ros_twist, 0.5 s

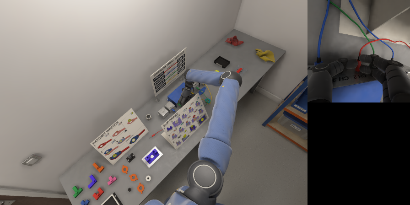R 510 -847 843, 3 33 -94, 13 93 34, 3, tips 0 -14 159, 15 10 160, -15 13 161. Base. Camera 105 -117 2245, 40 -35 -85, -81 -57 -14

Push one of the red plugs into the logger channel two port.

twist: {linear: {x: 0.019, y: -0.005, z: 0.003}, angular: {x: -0.02, y: -0.09, z: 0.04}}
gripper: {position: 0.000}
thumb: {thumb_x: 0.000, thumb_y: 0.002, thumb_z: -0.001}
index: {index_x: 0.000, index_y: -0.003, index_z: -0.001}
middle: {middle_x: 0.000, middle_y: -0.002, middle_z: -0.001}
cmd_vel: {linear: {x: 0.000, y: 0.000}, angular: {z: 0.002}}
